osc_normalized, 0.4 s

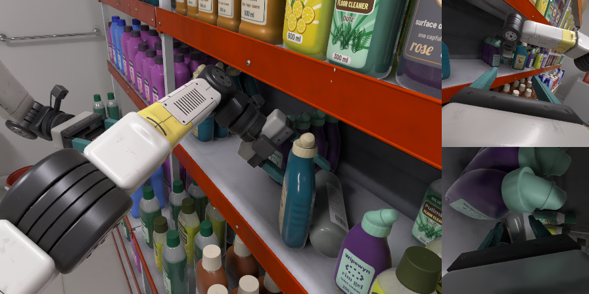R 774 219 63, 71 -34 -61, 55 -26 79, 67. L 417 372 101, 84 -54 -4, -54 -84 0, 90. Camera 467 -283 431, 21 85 -48, 97 -23 2

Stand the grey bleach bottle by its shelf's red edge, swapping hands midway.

[0.018, -0.010, -0.014, 0.002, 0.027, -0.001, -0.13, 0.000, 0.000, 0.000, 0.000, 0.000, 0.000, -0.64]
